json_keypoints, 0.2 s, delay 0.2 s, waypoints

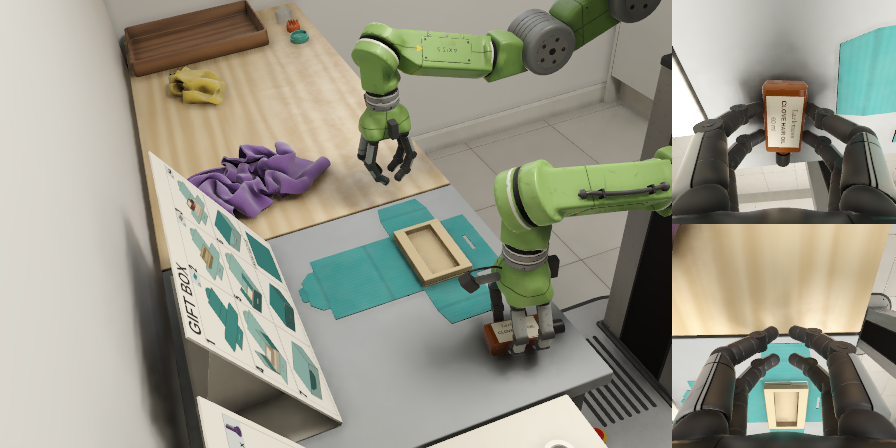R 462 -221 65, 0 0 -100, -100 -1 0, 10, tips 18 -13 146, 18 13 147, -18 13 147, -18 -13 147. L 425 199 25, 0 0 -100, -16 -99 0, 42, tips 18 29 146, 18 -28 146, -18 -29 146, -18 29 146. Base. Camera 797 732 769, -17 -76 -63, -94 31 -12
{"right": {"points": [461.5, -220.5, 184.9, 476.9, -220.5, 65.0, 446.5, -220.8, 64.9], "thumb": [18.4, -13.2, 146.5], "index": [18.4, 13.3, 146.9], "middle": [-18.4, 12.8, 146.8], "ring": [-18.4, -13.3, 146.9]}, "left": {"points": [425.4, 199.0, 145.4, 419.8, 168.8, 25.4, 429.9, 229.5, 25.4], "thumb": [18.4, 29.1, 145.8], "index": [18.4, -28.4, 145.9], "middle": [-18.4, -28.5, 145.8], "ring": [-18.4, 29.0, 145.9]}, "base": [0.0, 0.0, 0.000]}

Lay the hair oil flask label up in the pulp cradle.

{"right": {"points": [460.7, -221.1, 184.8, 476.4, -221.2, 64.9, 446.6, -221.3, 64.7], "thumb": [18.4, -13.1, 146.5], "index": [18.4, 13.6, 147.1], "middle": [-18.4, 13.6, 147.1], "ring": [-18.4, -13.6, 147.1]}, "left": {"points": [425.6, 195.9, 181.9, 427.0, 172.3, 61.9, 423.1, 219.5, 61.9], "thumb": [18.4, 15.2, 142.1], "index": [18.4, -7.9, 139.6], "middle": [-18.4, -8.4, 140.1], "ring": [-18.4, 8.3, 139.6]}, "base": [-0.3, -0.2, 0.000]}
